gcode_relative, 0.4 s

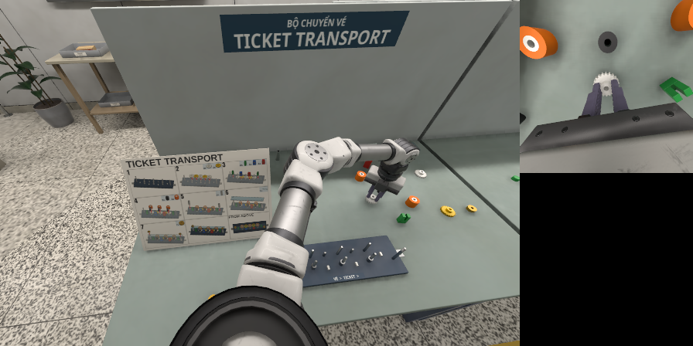R 667 -499 846, 0 -1 -100, -70 -71 1, 19. Base. Camera 250 -10 1469, 69 -9 -72, -12 -99 0

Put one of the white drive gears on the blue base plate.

G91 G1 X-30.6 Y34.3 Z56.5 A0.5 B0.4 C10.3 S0.0
